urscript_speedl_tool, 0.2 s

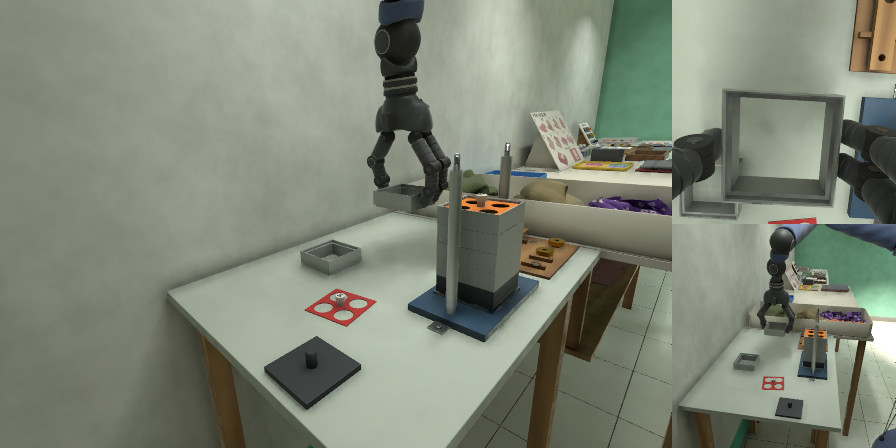R 130 140 658, 7 99 8, 68 1 -73, 85, tips 0 -57 177, 15 51 178, -15 51 178. Camera 286, -2 29 96, 100 6 0

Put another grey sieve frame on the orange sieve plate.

speedl(in_tool([-0.032, 0.165, -0.142, 0.00, 0.00, 0.00]), a=5)
rq_move(137)
set_thumb([0.000, 0.000, 0.000])
set_index([0.000, 0.000, 0.000])
set_middle([0.000, 0.000, 0.000])
